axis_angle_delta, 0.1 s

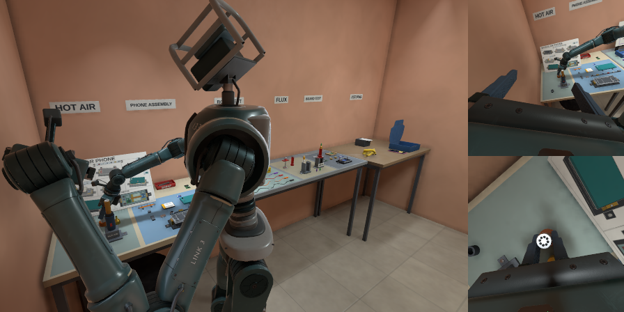R 601 -334 54, 44 0 -90, 2 -100 1, 23. L 422 175 474, 44 -86 -25, -85 -31 -43, 110. Base. Camera 92 691 637, -11 -95 -29, -99 12 0

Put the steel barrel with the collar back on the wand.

right position: 0.0 0.0 0.9; rotation: 0.00 0.00 -1.00 0.5; gripper: 1.3
left position: 0.0 0.0 0.0
base: 0.0 0.0 0.0
